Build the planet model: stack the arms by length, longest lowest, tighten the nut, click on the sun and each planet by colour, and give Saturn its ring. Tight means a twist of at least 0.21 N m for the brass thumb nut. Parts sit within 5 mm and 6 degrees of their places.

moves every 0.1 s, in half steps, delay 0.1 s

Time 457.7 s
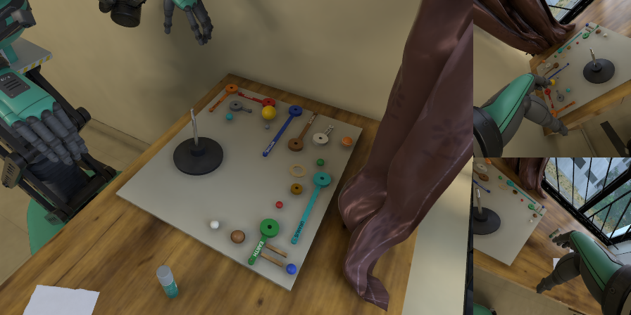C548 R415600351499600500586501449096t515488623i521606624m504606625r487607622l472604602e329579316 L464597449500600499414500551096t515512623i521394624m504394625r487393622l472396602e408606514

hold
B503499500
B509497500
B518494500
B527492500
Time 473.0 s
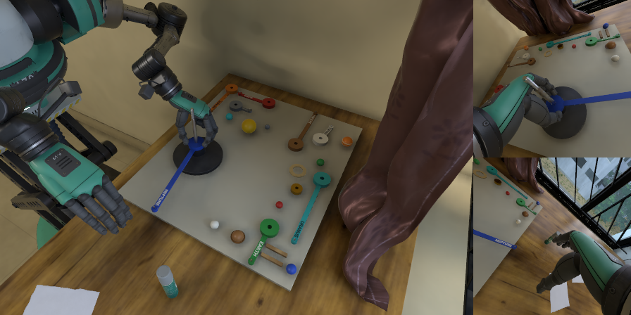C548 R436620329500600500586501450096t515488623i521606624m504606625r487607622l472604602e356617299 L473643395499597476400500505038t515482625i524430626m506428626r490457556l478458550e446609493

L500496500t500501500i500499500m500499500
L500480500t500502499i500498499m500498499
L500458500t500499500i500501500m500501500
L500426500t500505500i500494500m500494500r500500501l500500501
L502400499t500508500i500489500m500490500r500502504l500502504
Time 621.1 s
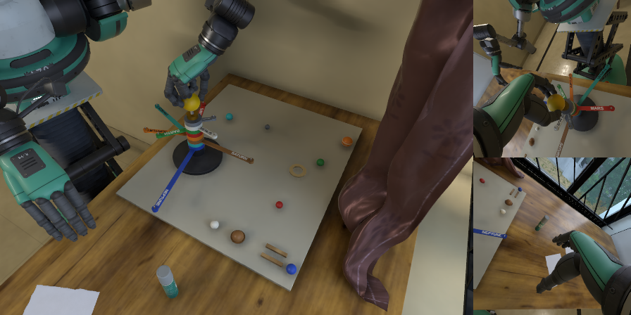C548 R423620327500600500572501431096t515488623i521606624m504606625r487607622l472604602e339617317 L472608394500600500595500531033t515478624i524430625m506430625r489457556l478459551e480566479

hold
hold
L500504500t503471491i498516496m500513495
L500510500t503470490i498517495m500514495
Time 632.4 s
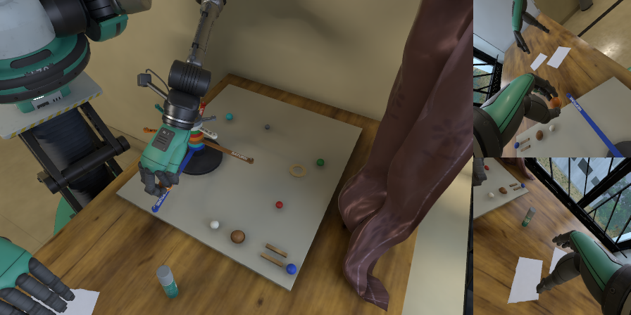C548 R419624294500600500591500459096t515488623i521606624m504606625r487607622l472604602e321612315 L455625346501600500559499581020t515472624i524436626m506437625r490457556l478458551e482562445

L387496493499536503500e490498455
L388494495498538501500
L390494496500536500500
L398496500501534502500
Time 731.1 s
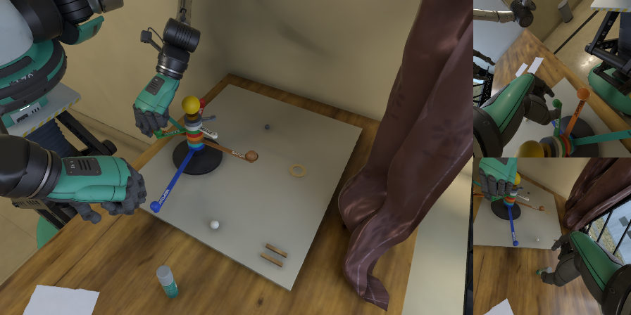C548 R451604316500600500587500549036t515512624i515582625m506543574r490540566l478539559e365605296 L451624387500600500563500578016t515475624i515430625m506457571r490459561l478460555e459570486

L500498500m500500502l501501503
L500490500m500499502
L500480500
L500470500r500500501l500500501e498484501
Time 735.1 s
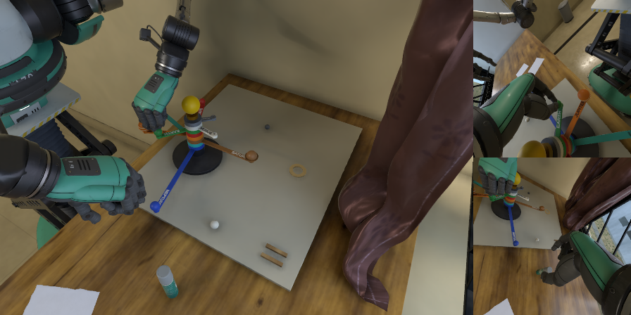C548 R451604316500600500587500549036t515512624i515582625m506543574r490540566l478539559e365605296 L450623387500600500563500578000t515460623i517448624m506456569r490459562l479460556e459569486

L501518502m500500501
L501520502
L503522501
L503524503
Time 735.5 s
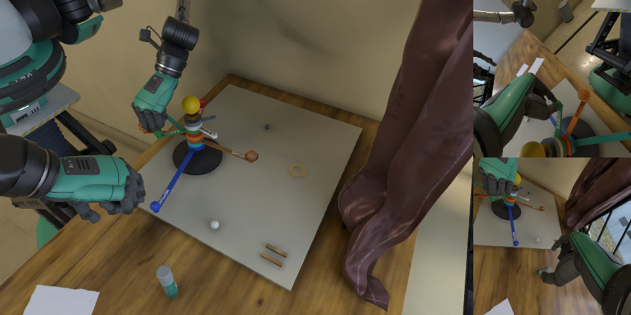C548 R450604316500600500587500549036t515512624i515582625m506543574r490540566l478539559e365605296 L450623387500600499563500578000t515461623i517449624m506456570r490459562l478460556e459569486

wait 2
R518514509t500506500i500494500 L503512503
R534530521500502500500t500511500i500489500 L503502503r500500501
R555548535500504500500t500512500i501488500 L503500501t500501500i500499500m500500501l500501501
R569562546500504500500t499500500i501499500 Lt500508501i499490501m500500503r500500502l500501502
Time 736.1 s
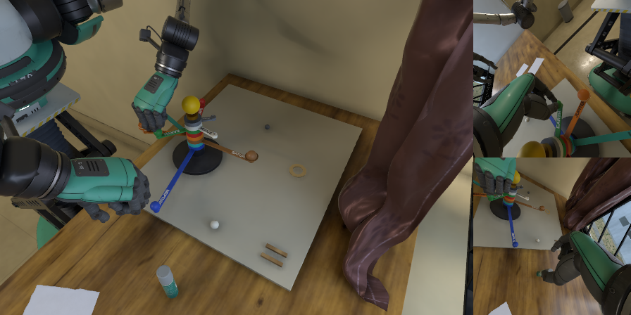C548 R454607318500600500587500549028t515517624i515576625m506543574r490540566l478539559e366606298 L450623387500600500563500578000t515460623i517448624m506456570r490459562l478460556e459569486

R575570552500504500500t500505499i501494499m500500499r500500499 L501498502t500514501i499485501r500501503l501501503
R575574552500506500500t500499500i500498500m500500501r500500501 L502490499t500504501i499493501m500500502l500500502
R572576551499506498500t500503500i499496500m500500501 L508456498500492500500t500505500i499494500m500500502l500500501
R572578549499506498500t500503501r500500501 L518422497500482500500t500508500i499492500e492472509
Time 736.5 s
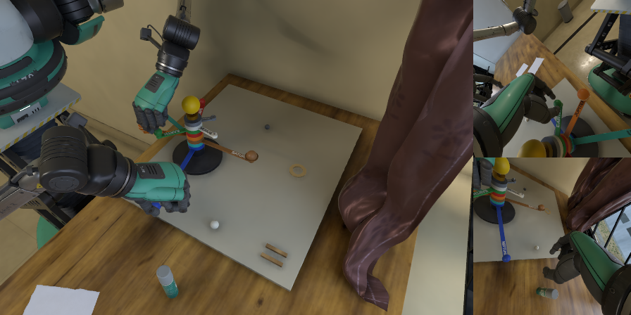C548 R471623329499600500589500546019t515522624i516569625m506543574r490540566l478539559e377611307 L451622387500600500563500578008t515470624i516437625m506456573r490460565l479461559e458568486

R567580546t500503500i500497500m500500499 L541410498500474500500t500514500i500486500e490468509
R559578540499504498500t501511498i502488498m500500497r500500498l501500498 L566420496500468500500t500516500i500484500e494474502
R540564527499504498500t500502500i500498500m500501500r500500499l501500500 L585436497500466500500
R521546514t500499500i499503500m500500501l500500501 L595448496500464500500
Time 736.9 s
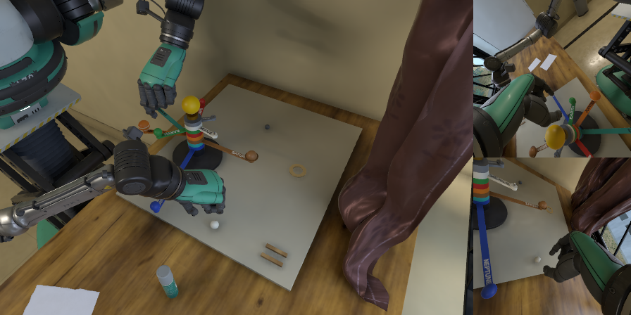C548 R484640338499600500590500543008t516529623i516562625m506543573r490540565l479539558e384614316 L461604386500600500546500589031t515485624i515421625m506456575r490460565l478461559e457563487

R508524506t499496501r500500501 L602460500502464499500
R501508502500502500500 L606470503502466499500
L607478509501466497500e504490486
R500500500 L609484512499466498500e502484487
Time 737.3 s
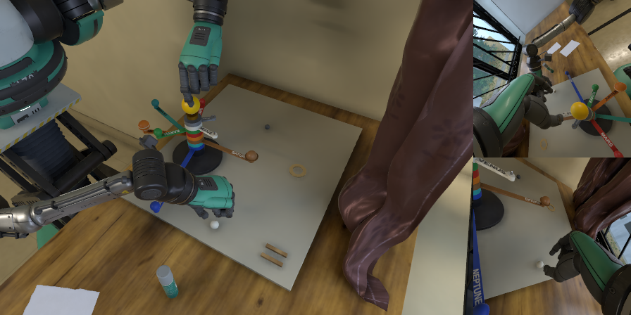C548 R485644339500600500591500542014t515526624i515567625m506543574r490540566l478539560e384615317 L483596386499600500522500598036t515488624i515418625m506456575r490460565l478461559e458561484

L608490519499466498500e504490486
L606496526501466497500
L604506533501464497500
L600512540499466498500
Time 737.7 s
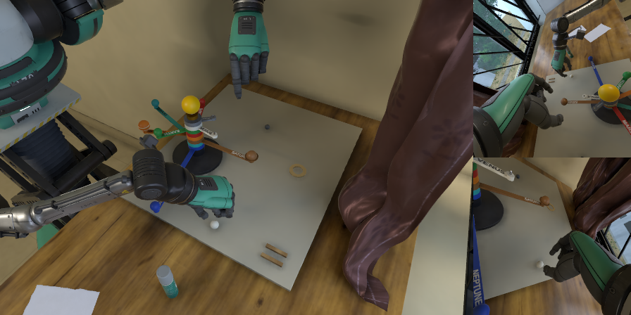C548 R485644339500600500591500542015t515526624i515568625m506543574r490540566l478539560e384615317 L505594391499600500497500600036t515489624i515418625m506456575r490460565l478461559e459560481

L588528548499466498500
L570542550501468497500
L540544536501476497500e498508515
L516536518501486497500
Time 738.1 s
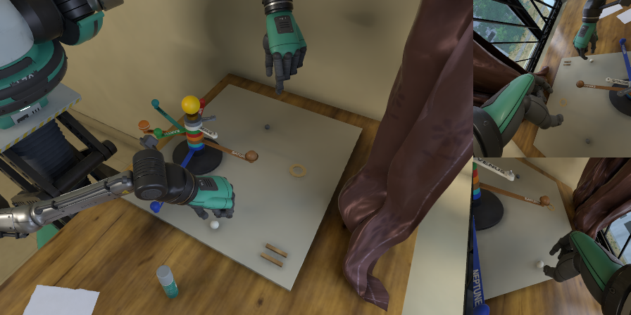C548 R486644339500600500591500542015t515526624i515568625m506543574r490540566l478539560e384615317 L521599399499600500475500597036t515489624i515418625m506456575r490460565l478461559e460562481

L504520507499492498500
L499510503500498500500
hold
L499498498
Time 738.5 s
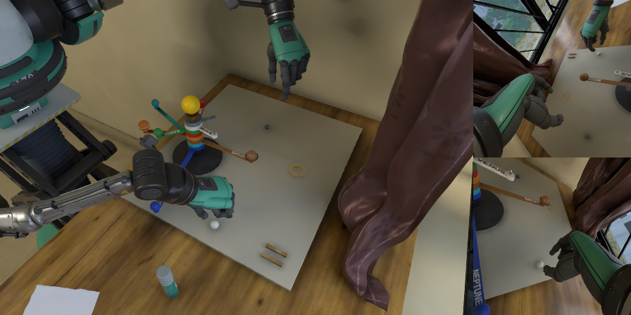C548 R485644339500600500591500542015t515526624i515568625m506543574r490540566l478539560e384615317 L524604401500600500469500595036t515489624i515418625m506456575r490460565l478461559e459563483

hold
hold
hold
R498514501
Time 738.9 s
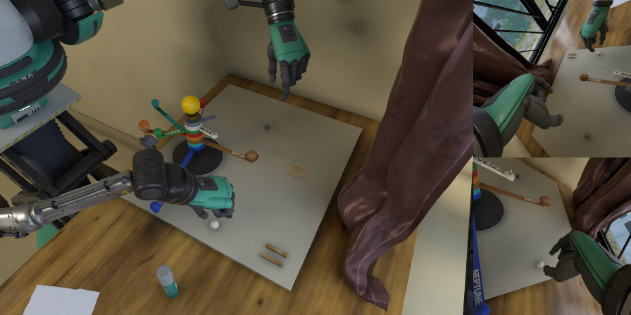C548 R485644339500600500591500542015t515526624i515568625m506543574r490540566l478539560e384615317 L524604401500600500469500595036t515489624i515418625m506456575r490460565l478461559e459563483

R497532499
R497546499
R499548498
R500540500
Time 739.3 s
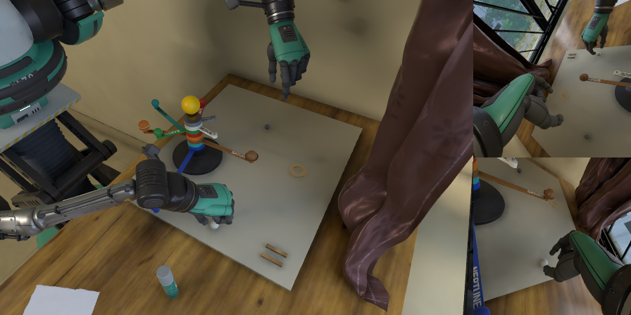C548 R485651339500600500591500542015t515526624i515568625m506543574r490540566l478539560e383617317 L524604401500600500469500595036t515489624i515418625m506456575r490460565l478461559e459563483

R500526500t500504500i500499500
R499512503t500506500i500497500
R499506503i500497500
Rt500505500i500496500
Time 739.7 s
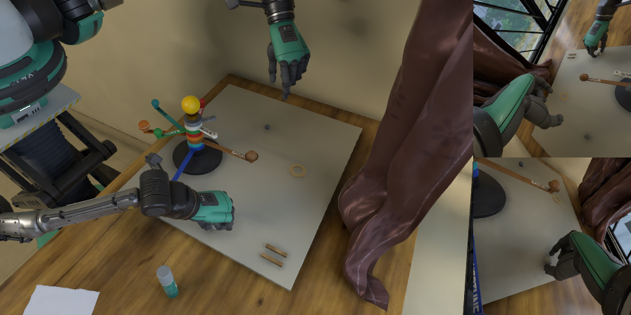C548 R485656339500600500591500542008t515531624i515565625m506543574r490540566l478539560e382619319 L524604401500600500469500595036t515489624i515418625m506456575r490460565l478461559e459563483

Rt500504500i500496500
Rt500504500i500496500
Rt500503499i500498499
Rt501507498i501494498m500500497r500500497l501500498
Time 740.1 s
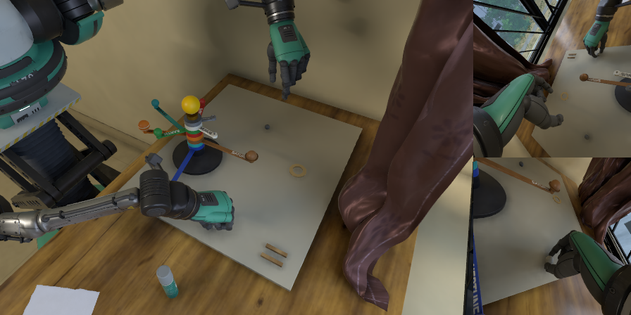C548 R485656339500600500591500542006t515533625i515564625m506543574r490540566l478539560e382619319 L524604401500600500469500595036t515489624i515418625m506456575r490460565l478461559e459563483

hold
Rt501507498i501493499m500500497r500500497l501500497
Rm500500497r500500497
Ri501493498m500500497r500500497l500500497
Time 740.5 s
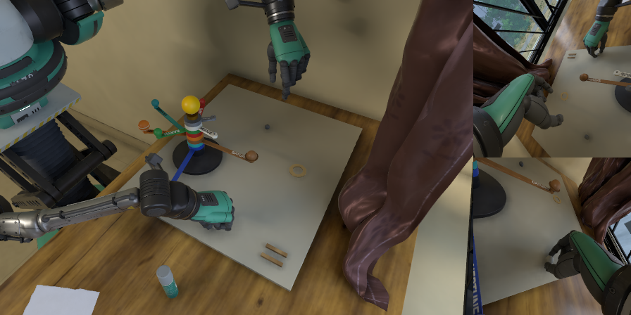C548 R485656339500600500591500542005t515534624i515563626m506543570r490540562l479539557e382619319 L524604401500600500469500595036t515489624i515418625m506456575r490460565l478461559e459563483

Rm500500497r500500497
R500498500
R500486500m500500497r500501498l500501498
R500470500
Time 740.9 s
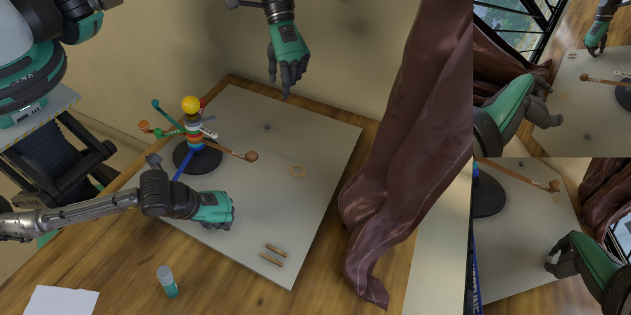C548 R485655339500600500591500542005t515533624i516563625m507544567r490540560l479539554e382619318 L524604401500600500469500595036t515489624i515418625m506456575r490460565l478461559e459563483

R499446511
R497428524m500501498r499501499l500501499
R498422547
R498428568
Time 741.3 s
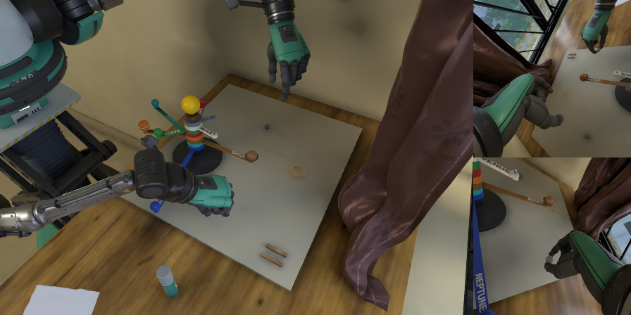C548 R485642344500600500591500542005t515533624i516563625m507544564r490541558l478541553e385615318 L524604401500600500469500595036t515489624i515418625m506456575r490460565l478461559e459563483

R498434580500500500500r500501499
R498442587500502500500
R498446589
R498448589
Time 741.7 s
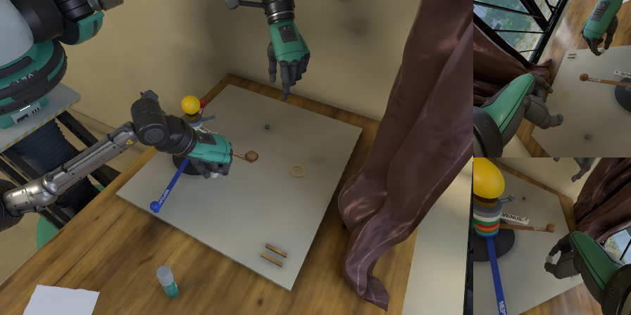C548 R485630362500600500591500541005t515533624i516563625m507545564r490542557l478541552e391612323 L524604401500600500469500595036t515489624i515418625m506456575r490460565l478461559e459563483

R498450587
R498456580
R497468559
R499480536
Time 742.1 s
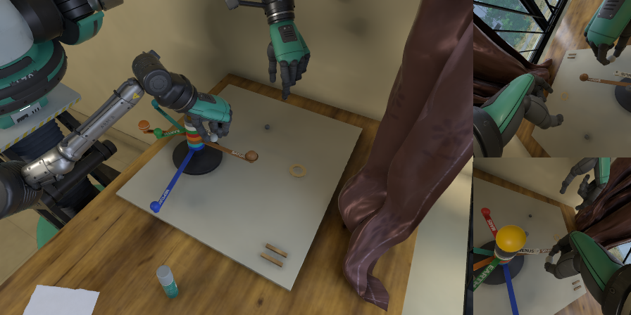C548 R485621377500600500591500541005t515533624i516563625m507545564r490542557l478541552e396609329 L524604401500600500469500595036t515489624i515418625m506456575r490460565l478461559e459563483

R499490517
hold
hold
hold
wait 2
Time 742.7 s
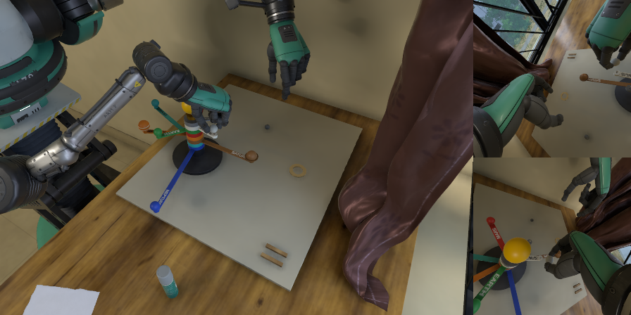C548 R485620380500600500591500541005t515533624i516563625m507545564r490542557l478541552e398608331 L524604401500600500469500595036t515489624i515418625m506456575r490460565l478461559e459563483

hold
R500500500500502500500
hold
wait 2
R498502513e503490491
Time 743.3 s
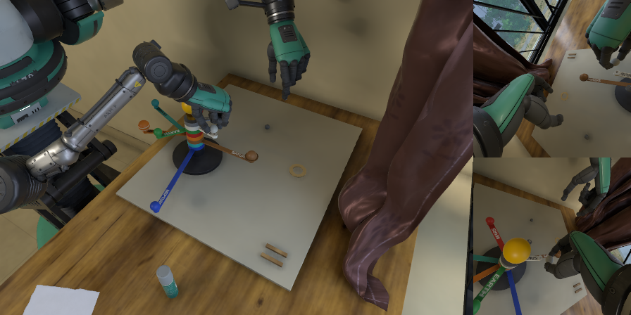C548 R485620380500600500592500540005t515533624i516563625m507545564r490542557l478541552e398608331 L524604401500600500469500595036t515489624i515418625m506456575r490460565l478461559e459563483

R499508525e505484488
R500512519e502490493
R500512508
R498510501
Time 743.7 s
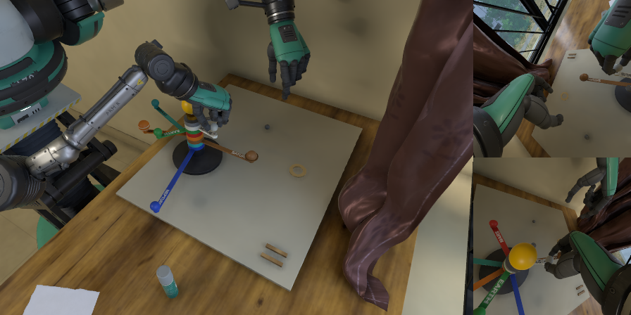C548 R485622384500600500592500540005t515533624i516563625m507545564r490542557l478541552e399606330 L524604401500600500469500595036t515489624i515418625m506456575r490460565l478461559e459563483

R497510499
R499508498
R500508500
hold
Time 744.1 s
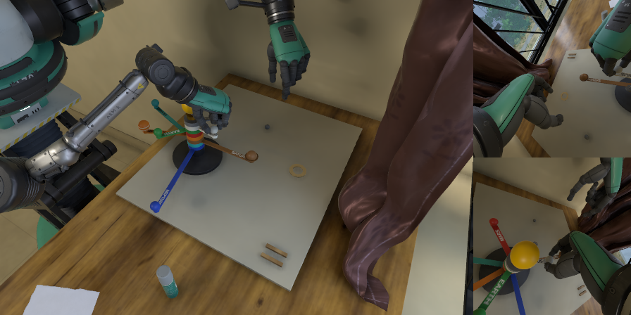C548 R485624384500600500592500540005t515533624i516563625m507545564r490542557l478541552e398607330 L524604401500600500469500595036t515489624i515418625m506456575r490460565l478461559e459563483

hold
R500498500
hold
hold
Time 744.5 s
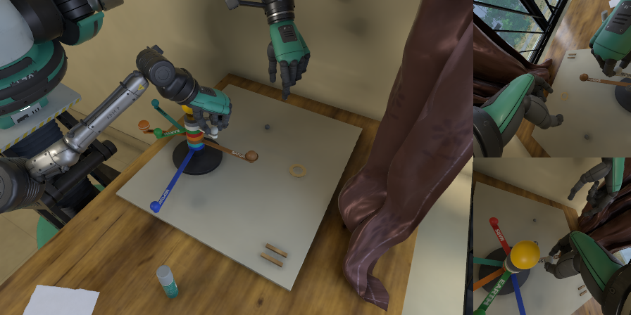C548 R485624384500600500592500540005t515533624i516563625m507545564r490542557l478541552e398607330 L524604401500600500469500595036t515489624i515418625m506456575r490460565l478461559e459563483

hold
R498502501t501511496i501490497
Rt501510497
Rt500503499i500497499
R500500500t500499500i500501500
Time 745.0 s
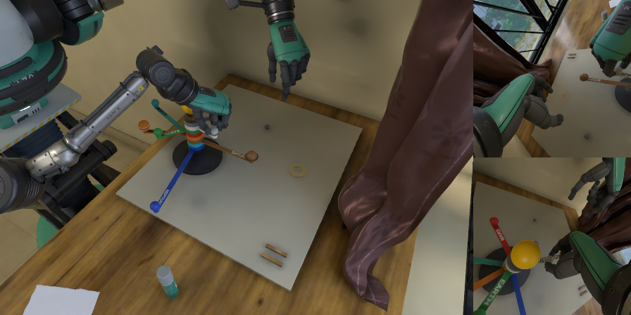C548 R484625384500600500592500540005t515534624i515563625m507545564r490542557l478541552e398607330 L524604401500600500469500595036t515489624i515418625m506456575r490460565l478461559e459563483

Rt500498500i500501500
Rt500498500i500502500
Rt500497500i500502500
Ri500503500
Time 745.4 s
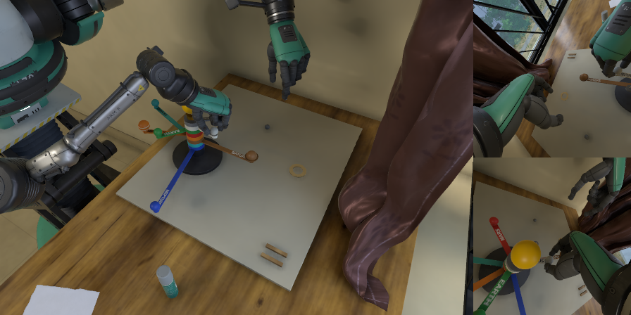C548 R485625384500600500592500540009t515531624i515566625m507545564r490542557l478541552e398607330 L524604401500600500469500595036t515489624i515418625m506456575r490460565l478461559e459563483

Rt500496500i500501500m500498503r500500502l500500502
Rm500499507l500500503
Rm500499507r500499506l500499503
Rr500500504
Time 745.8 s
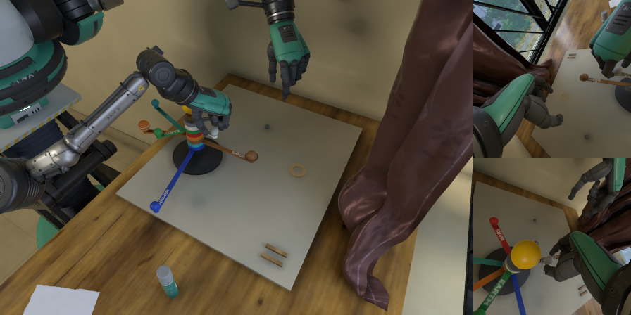C548 R485625384500600500592500540013t515527624i515567625m507543570r490541560l478541555e398607330 L524604401500600500469500595036t515489624i515418625m506456575r490460565l478461559e459563483

R500492500m500500502r500500503l500500502
R503486501m500500502r500500502l500500502
R503488501r500500502
Rm500501502l501500502
